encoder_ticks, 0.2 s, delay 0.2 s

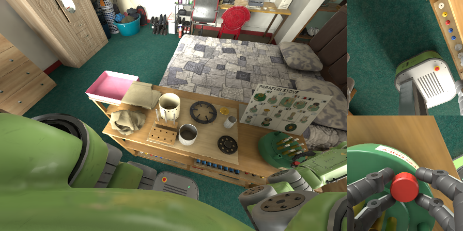R joints 54 18 38 46 134 128 -71, 385 -618 100, 0 0 -100, -88 48 0, 24, tips 19 -20 147, 18 20 146, -18 20 147, -18 -20 147. L joints 90 -24 46 87 53 -139 114, 83 527 59, 0 0 -100, 87 -50 0, 126, tips 18 74 147, 18 -74 147, -18 -74 147, -18 74 147. Torso joints 758. Base. Camera 98 17 790, 51 14 -85, 26 -97 0
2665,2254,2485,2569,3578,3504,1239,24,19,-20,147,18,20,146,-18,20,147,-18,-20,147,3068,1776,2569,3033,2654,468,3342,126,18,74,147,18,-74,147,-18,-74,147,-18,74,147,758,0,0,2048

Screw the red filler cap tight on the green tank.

2665,2253,2486,2570,3578,3505,1240,0,19,-4,142,18,1,140,-18,-2,139,-18,1,140,3069,1777,2569,3033,2654,468,3342,126,18,74,147,18,-74,147,-18,-74,147,-18,74,147,758,0,0,2048
